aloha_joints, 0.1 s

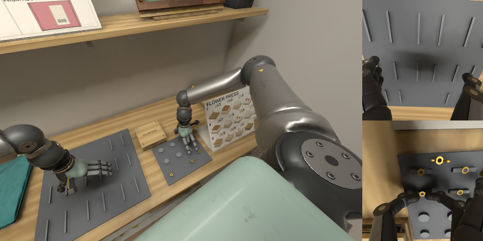R joints 91 50 -122 103 -59 -6 -37, 477 -304 16, 0 0 -100, -100 4 0, 9, tips 0 -15 128, 23 102 129, 0 12 130, -23 99 133. L joints 100 36 -117 108 -68 1 64, 491 184 106, 0 1 -100, 12 99 1, 126, tips 0 92 134, 23 -90 136, 0 -90 136, -23 -90 137. Torso joints 771. Base. Head -34 49. Camera 120 -44 695, 54 -37 -75, -56 -83 0
[1.746, 0.620, -2.038, 1.881, -1.188, 0.022, 1.117, 1.00, 0.000, 0.092, 0.134, 0.023, -0.090, 0.136, 0.000, -0.090, 0.136, -0.023, -0.090, 0.137, 1.583, 0.875, -2.121, 1.791, -1.037, -0.111, -0.642, 0.07, 0.000, -0.015, 0.128, 0.023, 0.102, 0.129, 0.000, 0.012, 0.130, -0.023, 0.099, 0.133, 0.771, 0.000, 0.000, 0.000, -0.593, 0.850]

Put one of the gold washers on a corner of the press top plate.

[1.746, 0.619, -2.038, 1.880, -1.188, 0.023, 1.117, 1.00, 0.000, 0.092, 0.134, 0.023, -0.089, 0.137, 0.000, -0.090, 0.137, -0.023, -0.090, 0.136, 1.579, 0.874, -2.122, 1.788, -1.035, -0.110, -0.643, 0.01, 0.000, -0.011, 0.129, 0.023, 0.102, 0.129, 0.000, 0.007, 0.131, -0.023, 0.102, 0.129, 0.771, 0.000, 0.000, 0.000, -0.591, 0.850]
